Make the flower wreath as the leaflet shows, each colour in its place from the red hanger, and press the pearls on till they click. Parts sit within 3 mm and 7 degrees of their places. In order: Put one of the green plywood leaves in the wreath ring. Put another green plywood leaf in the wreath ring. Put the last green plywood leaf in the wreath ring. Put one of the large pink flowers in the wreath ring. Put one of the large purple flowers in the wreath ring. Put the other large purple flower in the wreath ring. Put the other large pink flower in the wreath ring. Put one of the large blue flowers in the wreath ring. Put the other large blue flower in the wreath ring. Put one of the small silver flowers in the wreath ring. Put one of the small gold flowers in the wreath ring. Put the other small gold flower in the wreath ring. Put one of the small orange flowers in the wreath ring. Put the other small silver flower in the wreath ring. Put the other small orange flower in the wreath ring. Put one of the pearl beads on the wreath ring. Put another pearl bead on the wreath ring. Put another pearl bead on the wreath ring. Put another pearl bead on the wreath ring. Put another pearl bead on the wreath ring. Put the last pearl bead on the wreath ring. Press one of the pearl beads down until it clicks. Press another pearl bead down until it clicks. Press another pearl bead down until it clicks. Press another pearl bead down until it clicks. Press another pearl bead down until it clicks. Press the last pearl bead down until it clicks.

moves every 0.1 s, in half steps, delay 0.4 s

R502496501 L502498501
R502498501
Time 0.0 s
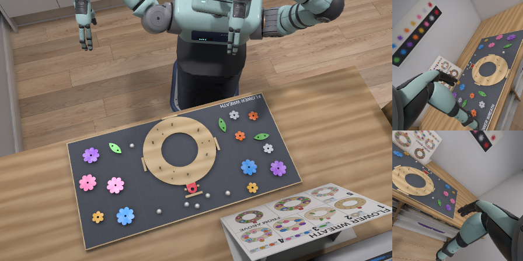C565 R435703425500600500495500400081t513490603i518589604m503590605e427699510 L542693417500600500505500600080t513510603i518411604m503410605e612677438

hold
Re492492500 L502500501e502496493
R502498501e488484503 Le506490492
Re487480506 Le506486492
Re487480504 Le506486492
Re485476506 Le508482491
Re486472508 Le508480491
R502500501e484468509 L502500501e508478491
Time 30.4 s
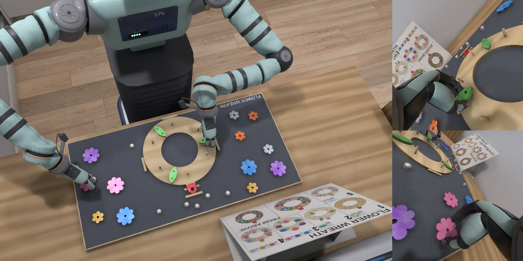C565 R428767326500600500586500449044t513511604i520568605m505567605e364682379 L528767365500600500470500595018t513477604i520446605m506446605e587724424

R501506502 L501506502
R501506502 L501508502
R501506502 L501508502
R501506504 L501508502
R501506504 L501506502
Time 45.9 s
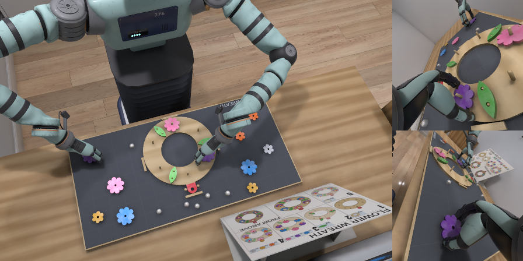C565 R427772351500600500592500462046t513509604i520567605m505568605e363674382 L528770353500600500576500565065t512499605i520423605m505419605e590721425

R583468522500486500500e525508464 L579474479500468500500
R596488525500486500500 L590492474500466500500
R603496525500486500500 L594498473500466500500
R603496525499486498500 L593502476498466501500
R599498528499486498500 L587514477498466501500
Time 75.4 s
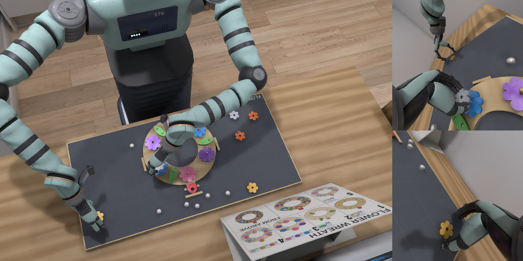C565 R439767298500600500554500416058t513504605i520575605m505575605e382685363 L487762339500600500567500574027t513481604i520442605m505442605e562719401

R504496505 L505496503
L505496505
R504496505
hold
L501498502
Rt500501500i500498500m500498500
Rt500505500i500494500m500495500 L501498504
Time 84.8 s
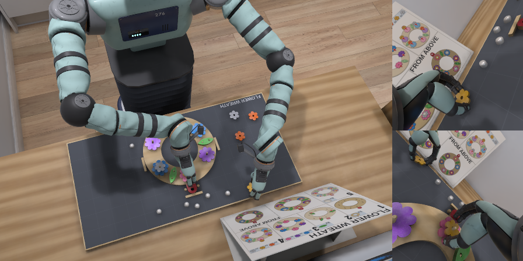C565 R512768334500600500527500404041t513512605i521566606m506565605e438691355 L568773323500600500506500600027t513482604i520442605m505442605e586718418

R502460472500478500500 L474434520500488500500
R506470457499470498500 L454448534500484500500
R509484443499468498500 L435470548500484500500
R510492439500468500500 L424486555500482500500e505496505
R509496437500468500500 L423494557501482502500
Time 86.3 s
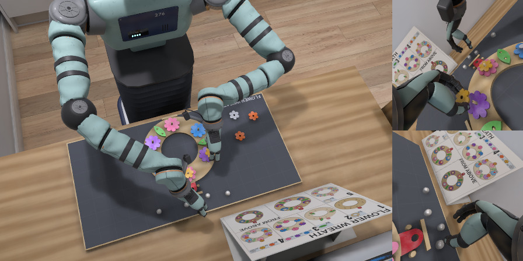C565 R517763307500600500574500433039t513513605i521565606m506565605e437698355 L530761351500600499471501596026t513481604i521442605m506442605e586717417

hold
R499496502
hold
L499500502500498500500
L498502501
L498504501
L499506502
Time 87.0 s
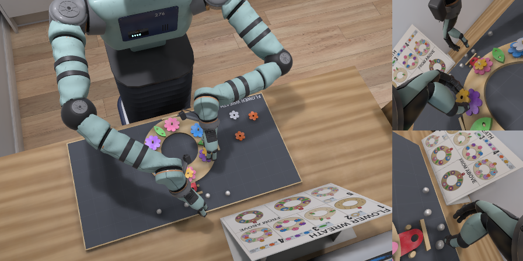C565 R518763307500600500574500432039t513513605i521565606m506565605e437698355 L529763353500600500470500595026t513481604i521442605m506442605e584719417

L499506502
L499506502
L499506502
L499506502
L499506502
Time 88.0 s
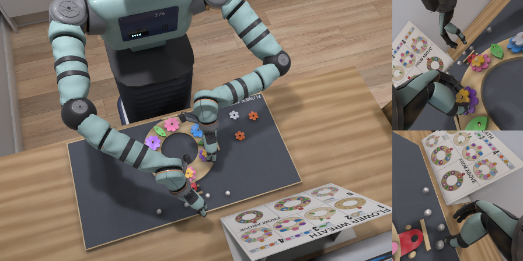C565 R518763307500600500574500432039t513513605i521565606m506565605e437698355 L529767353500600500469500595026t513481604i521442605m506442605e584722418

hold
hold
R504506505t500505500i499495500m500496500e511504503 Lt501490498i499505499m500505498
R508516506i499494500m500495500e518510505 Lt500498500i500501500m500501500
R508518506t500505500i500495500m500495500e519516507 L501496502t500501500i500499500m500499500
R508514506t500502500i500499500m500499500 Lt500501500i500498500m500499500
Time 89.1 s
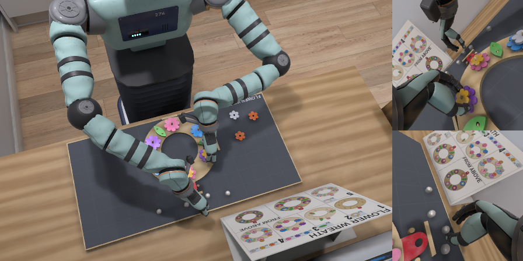C565 R520767308500600500574500432029t513518605i520560606m506560605e440700356 L529768353500600500469500595031t513484604i521440606m506440605e583722418

L501466504500504500500
L516460514500514500500
L532462524500524500500i499500500
L547474532500530500500
L557486538500532500500
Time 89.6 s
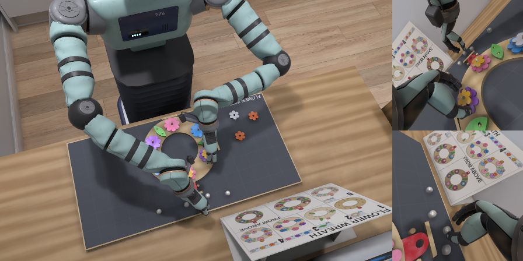C565 R520767308500600500574500432024t513521604i520558605m506559605e440700356 L529765352500600500470500595045t512490604i521432606m506432605e583722417

L561494539500532500500
L561498539500532500500
L559498539500532500500
L559502539502532499500
L554514537502532499500
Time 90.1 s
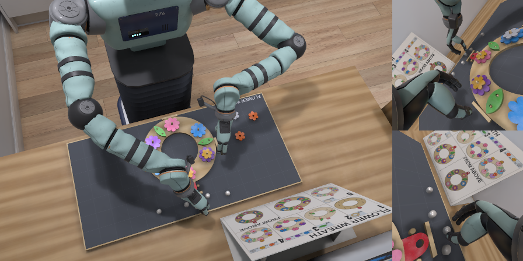C565 R520767308500600500574500432025t513521604i520558605m506559606e440700356 L540759360500600499494501600045t512490604i520432606m506432605e595714429

L546526531502532499500
L528532519500526500500
L511530509500518500500
L501518504
hold
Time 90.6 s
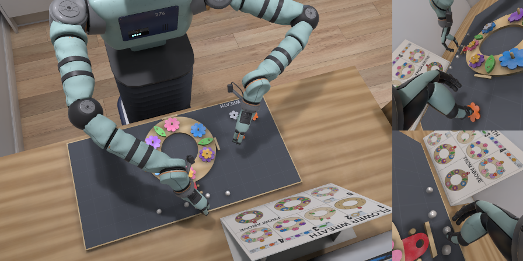C565 R520767308500600500574500432025t513521604i520558605m506559606e440700356 L557762370500600500525500597045t512490604i520432606m506432605e605705450

L496496501500500500500
hold
hold
hold
R497496503
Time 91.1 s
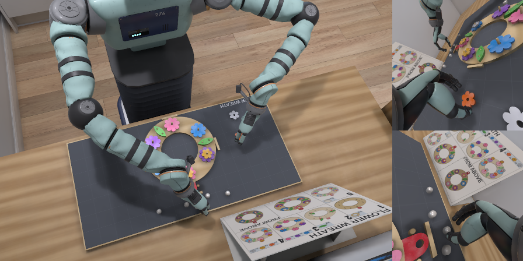C565 R520767308500600500574500432025t513521604i520558605m506559606e440700356 L560767372500600500536500593045t512490604i520432606m506432605e606705454

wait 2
L499512502
R496496501 L499526502
L497524503
R497496503 L496514501
L498506501
hold
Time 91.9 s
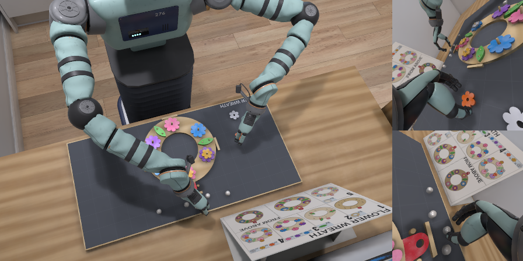C565 R520767308500600500574500432025t513521604i520558605m506559606e440700356 L560769372500600500536500593045t512490604i520432606m506432605e606706454

hold
hold
Lt500497500i500502500m500503500
Lt500495500i500505500m500505500
hold
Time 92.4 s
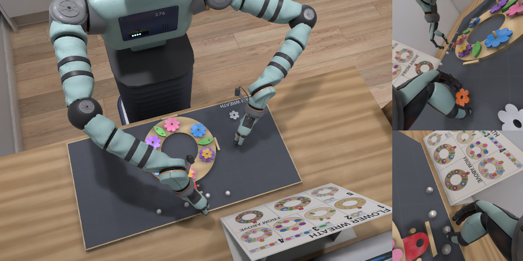C565 R520767308500600500574500432025t513521604i520558605m506559606e440700356 L559773372500600500536500593045t512490604i520432606m506432605e606708454

Lt500495500i500505500m500505500
Lt500495500i500506500m500505500
Lm500505500
Lt500495500i500507499m500505500
Lt500495500i500507499m500505500
Lt500500499i500507500m499500500
Lt500499500i500501500m500501500
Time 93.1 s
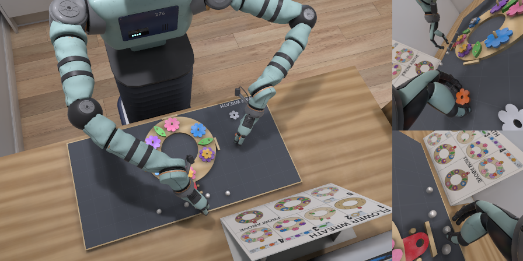C565 R520767308500600500574500432025t513521604i520558605m506559606e440700356 L559773372500600500536500593036t512486605i520436606m506439605e606708454

Lt501492499i500502500m500504499
Lt501485498i499504499m500507498
L499496502t502481496i499507498m500509497
L498482501500502500500
L494462500500504500500t501482496i499508498m499510497
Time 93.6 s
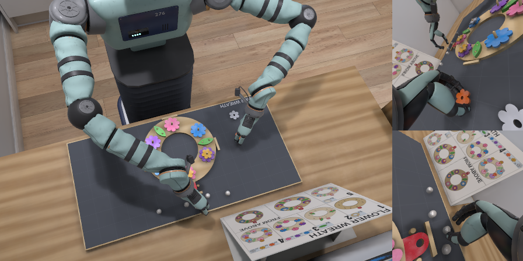C565 R520767308500600500574500432025t513521604i520558605m506559606e440700356 L559773372500600500536500593030t512485604i520443606m505442606e606708454

L478444504500510500500
L460436507500516500500
L436452508500518500500
L415474510500520500500
L407488510500522500500
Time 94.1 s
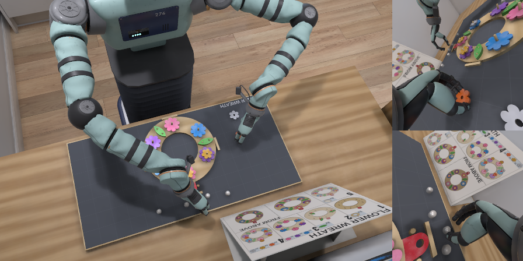C565 R520767308500600500574500432025t513521604i520558605m506559606e440700356 L560770372500600500537500593027t513482605i520443605m506443605e606706454

L405494510500522500500
L403498511500522500500
L408502512500522500500e472526439
L432510509500518500500
L458518506501512502500
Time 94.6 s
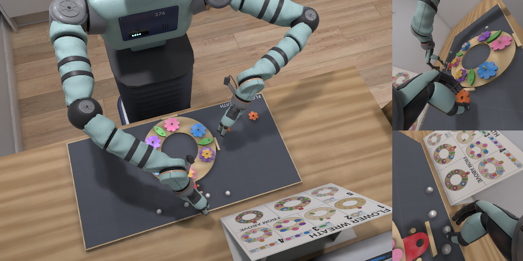C565 R520767308500600500574500432025t513521604i520558605m506559606e440700356 L544759374500600500551500586026t513482605i520443605m505443606e604705446

L480512504
L495502504500502500500
hold
hold
hold
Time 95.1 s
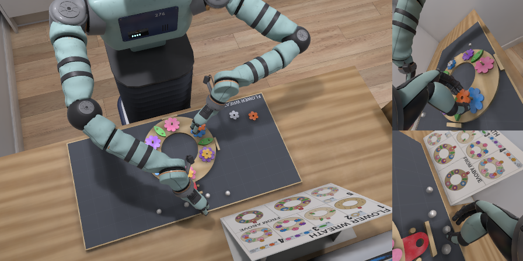C565 R520767308500600500574500432025t513521604i520558605m506559606e440700356 L521762376500600500567500574026t513482605i520443605m505443606e598712433

L498498501
L498498499
L496502501
L496506501
L498506501
L499506502t500482496i499508498
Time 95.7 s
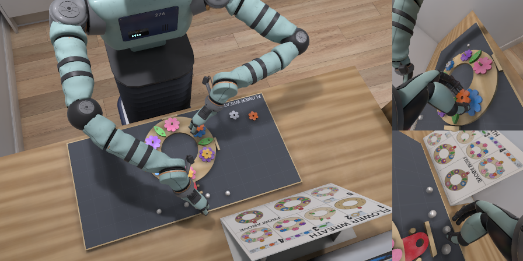C565 R520767308500600500574500432025t513521604i520558605m506559606e440700356 L521763376500600500567500574026t513482605i520443605m505443606e598713433

L499506502
L498508501
L498508501
L499506502
L499506502
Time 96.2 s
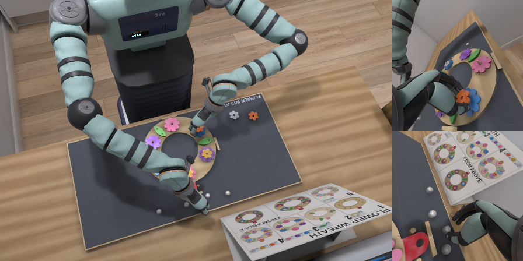C565 R520767308500600500574500432025t513521604i520558605m506559606e440700356 L521765376500600500568500574026t512482605i520443605m505443606e598714433

L499506502
hold
L498500501
hold
hold
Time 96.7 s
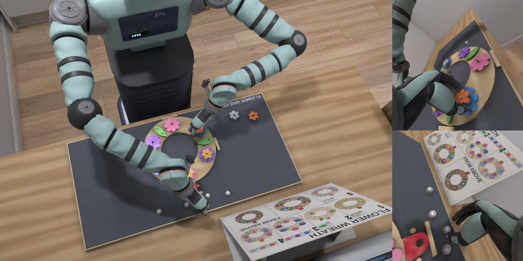C565 R520767308500600500574500432025t513521604i520558605m506559606e440700356 L521768376500600500567500574026t512482605i520443605m505443606e597716434

L499496502t500486497i499506499m500507498
Lt500495499i500502499m500502499
Lt500501500i500499500m500499500
Lt500501500i500499500
Lt500502500i500498500m500499500
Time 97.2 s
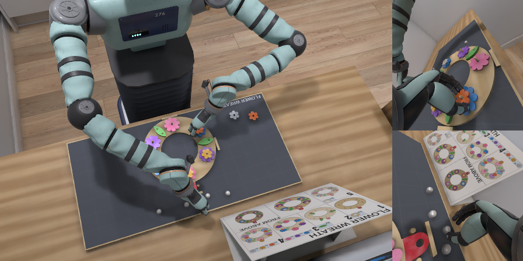C565 R520767308500600500574500432025t513521604i520558605m506559606e440700356 L521768376500600500567500574026t512482605i520443605m505443606e597716434

Lt500502500i500498500m500498500
Lt500505500i500494500m500493500
L498494501t501507500i500492500m500491499
L498480501500498500500t501504500i500493500
L501464504
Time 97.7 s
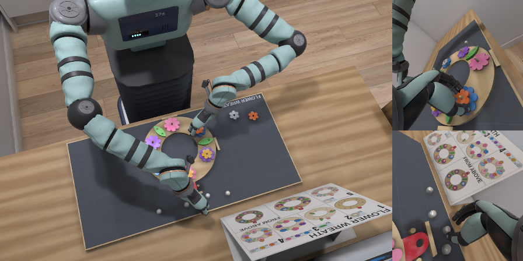C565 R520767308500600500574500432025t513521604i520558605m506559606e440700356 L521768376500600500567500574031t512484605i520441605m505441606e597716434

L523458516500492500500
L548462528500484500500t500499500
L567476537500480500500
L576490541500480500500
L581496543500478500500
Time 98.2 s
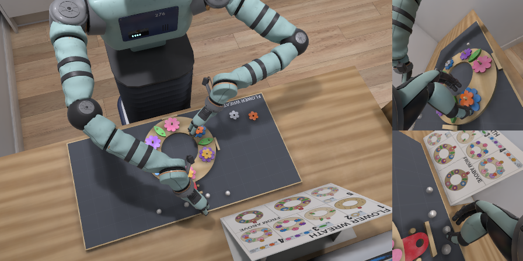C565 R520767308500600500574500432025t513521604i520558605m506559606e440700356 L522763376500600500566500575045t513490605i520432605m505432605e598714434

L580500542502478499500
L576510541502480499500
L569522537500480500500
L544532525499482498500
L520536511501488498500
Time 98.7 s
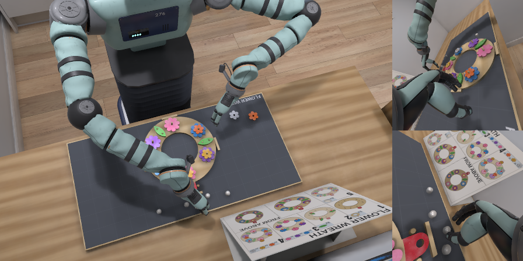C565 R520767308500600500574500432025t513521604i520558605m506559606e440700356 L542759387500600499550501586045t513489605i520432605m505432605e607702453

L505522505
L499506502500498500500
hold
hold
L496510501
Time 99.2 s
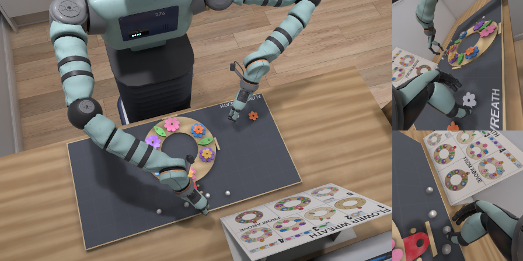C565 R520767308500600500574500432025t513521604i520558605m506559606e440700356 L555767393500600500537500593045t513489605i520432605m505432605e608696468

L498524501
L498524501
L496514501
hold
L499500502
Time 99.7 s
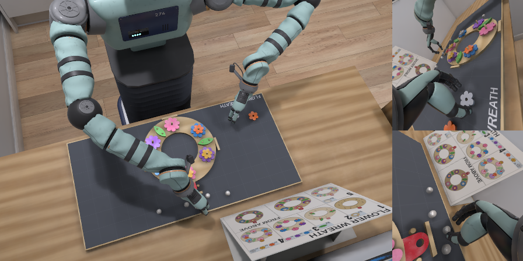C565 R520767308500600500574500432025t513521604i520558605m506559606e440700356 L555768393500600500536500593045t513489605i520432605m505432605e608698468

hold
hold
Lt500498500i500503500m500503500
Lt500495500i500505500m500505500
Li500505500
Li500505500m500505500
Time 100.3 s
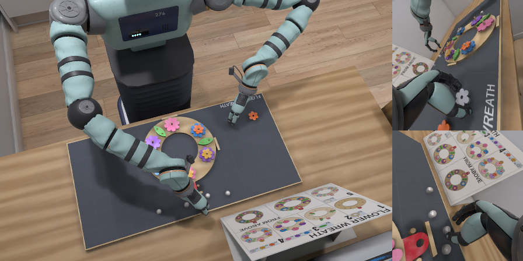C565 R520767308500600500574500432025t513521604i520558605m506559606e440700356 L555773393500600500536500593045t513489605i520432605m505432605e608701468

Lt500495500i500506500m500505500
Li500506500m500505500
Lt500494499i500506500m500505500
Lt500493499i500506500m500505500
Lt500498499i500501499m500505500
Lt500496499i500503499m500501499
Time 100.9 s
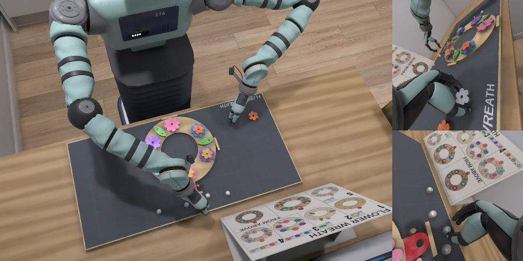C565 R520767308500600500574500432025t513521604i520558605m506559606e440700356 L555773393500600500536500593035t513487605i520439606m505439605e608701468

Lt501489498i499506498m500503498
Lt502482497i499508498m500505498
L498494501t502481496i499509498m500506498
L496476501m500507498
L492456500499504498500
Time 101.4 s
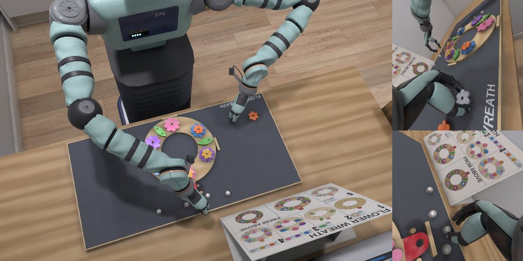C565 R520767308500600500574500432025t513521604i520558605m506559606e440700356 L555773393500600500536500593029t512485604i520444605m505443605e608701468

L472440496499508498500t501484496i498510497
L447436490500512500500
L421456485500516500500
L399480481500518500500
L392494479501518502500
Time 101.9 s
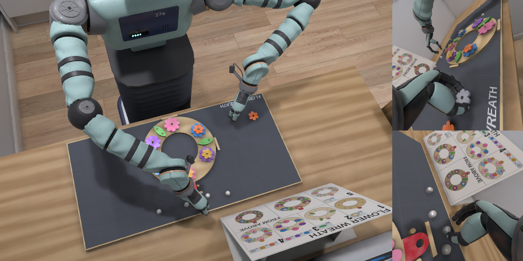C565 R520767308500600500574500432025t513521604i520558605m506559606e440700356 L555770393500600500537500593027t513483604i521444606m505443605e608698467

L390496479501518502500
L388496480500518500500
L388496480500516500500
L390496479498516501500
L397498482498516501500
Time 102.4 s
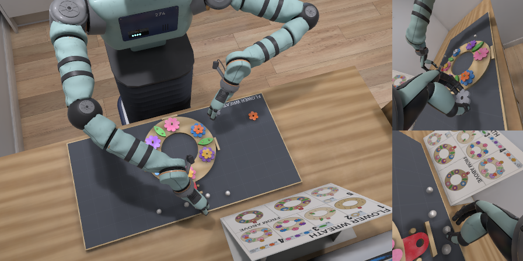C565 R520767308500600500574500432025t513521604i520558605m506559606e440700356 L533759388500600500550500586026t512483604i520444605m505443605e605707450

L421510487500514500500
L450518493500510500500t503483496
L477512498
L494502502499502502500
hold
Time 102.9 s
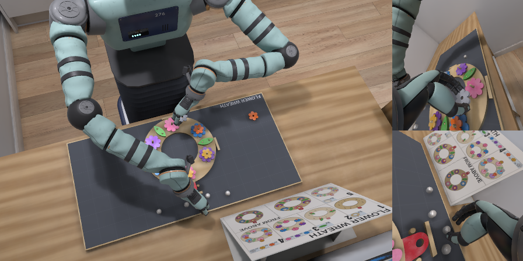C565 R520767308500600500574500432025t513521604i520558605m506559606e440700356 L503759382500600500564500577026t512483604i520444605m505443605e589720422

hold
hold
L498498501
hold
L498498499500498500500
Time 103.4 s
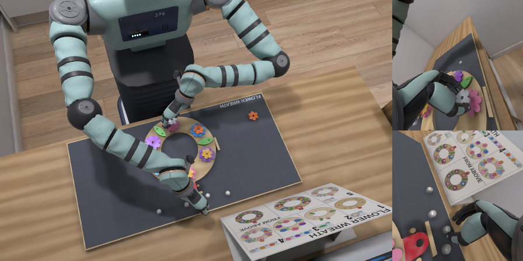C565 R520767308500600500574500432025t513521604i520558605m506559606e440700356 L497762381500600500567500574026t513483604i520444605m505444605e584723418

L498500499500496500500
L498504501
L499506502
L499506502t501483496
L499508502
L499508502
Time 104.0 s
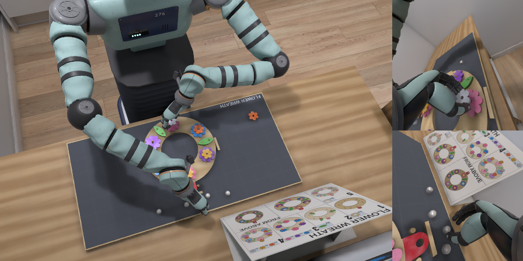C565 R520767308500600500574500432025t513521604i520558605m506559606e440700356 L496763381500600500566500575026t513483604i520444605m505444605e583724418

L499508502
L499508502
L498508501
L500508500
L501504502
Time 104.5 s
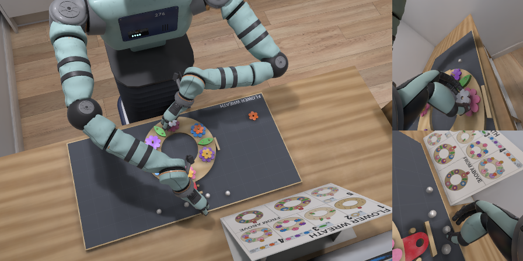C565 R520767308500600500574500432025t513521604i520558605m506559606e440700356 L496766381500600500566500575026t513483604i520444605m505444605e583726419

L499500502
hold
hold
Lt501487498i499507498m500505498
L499496502t500496499i500502499m500502499
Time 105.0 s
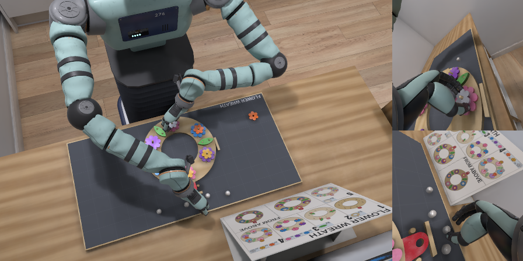C565 R520767308500600500574500432025t513521604i520558605m506559606e440700356 L497768381500600500566500575026t513483604i520444605m505444605e583727420

Lt500501500i500499500m500499500
Lt500501500i500499500m500499500
L498496501t500501500i500498500m500498500
Lt500502500i500498500m500498500
Lt500505500i500493500m500493500
L499494502t500507500i500490500m500491500
L499478502t500503500
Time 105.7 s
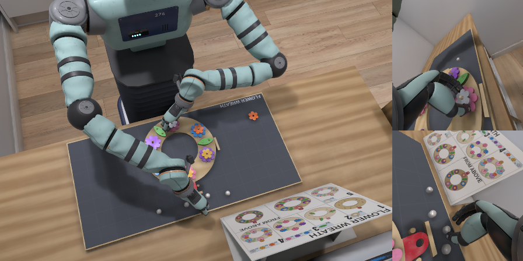C565 R520767308500600500574500432025t513521604i520558605m506559606e440700356 L496768381500600500566500575030t513485604i520443605m506443605e583727420

L505464503500498500500
L533460507500494500500t500499500
L563462511500490500500
L585476515500488500500
L597490518499486498500
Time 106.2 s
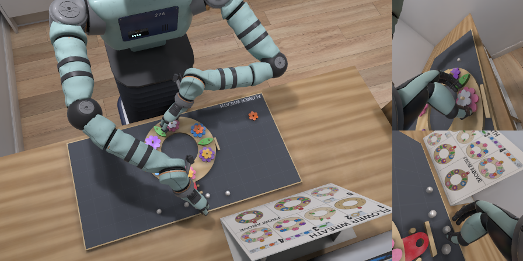C565 R520767308500600500574500432025t513521604i520558605m506559606e440700356 L496766381499600500566500575045t513491604i521433605m506433605e583726420

L599498520499486498500
L599498518502486499500
L598498516502486499500
L598498516499486498500
L599498518499486498500
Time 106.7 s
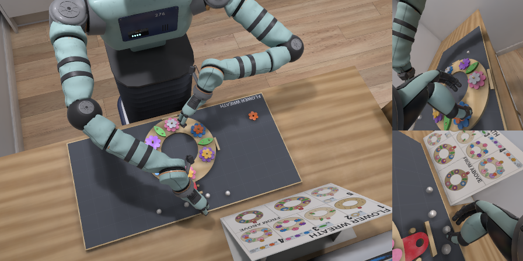C565 R520767308500600500574500432025t513521604i520558605m506559606e440700356 L515759383500600500559501581045t513490604i521432605m506432605e596716432

L599498518500486500500
L599498518500486500500
L598498516501486498500
L596508514501486498500
L587520515500486500500
